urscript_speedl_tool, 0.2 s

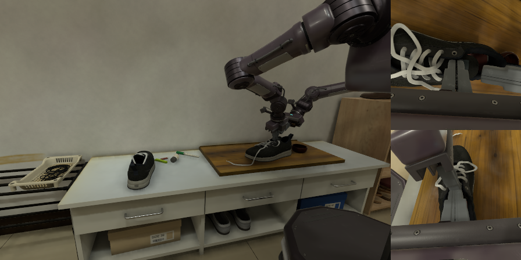R 470 252 977, -69 64 -33, -43 0 90, 0. L 437 286 960, 19 91 37, 85 -34 40, 1. Base. Camera 808, 1 25 97, 100 -2 0

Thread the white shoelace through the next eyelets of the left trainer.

speedl(in_tool([0.000, 0.000, 0.000, 0.00, 0.00, 0.00]), a=5) # right
rq_move(162) # right
speedl(in_tool([0.032, -0.002, -0.028, -0.01, 0.70, -0.03]), a=5) # left
rq_move(254) # left
set_base([0.000, 0.000, 0.00])
